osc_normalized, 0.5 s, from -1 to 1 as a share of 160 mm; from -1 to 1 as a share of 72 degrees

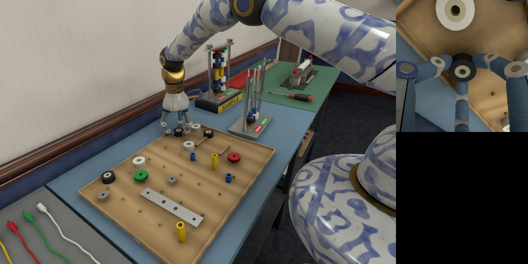R 648 -76 807, -1 0 -100, -46 89 1, 30, tips 0 -23 146, 21 11 146, -20 12 146. Base. Camera 184 442 1220, 50 -69 -52, -82 -57 -4

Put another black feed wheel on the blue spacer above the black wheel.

[-0.175, -0.178, 0.491, -0.001, -0.003, -0.163, 0.78, 0.000, 0.000, 0.000, 0.000, 0.000, 0.000, 0.000, 0.000, 0.000, 0.000, 0.000, 0.000]
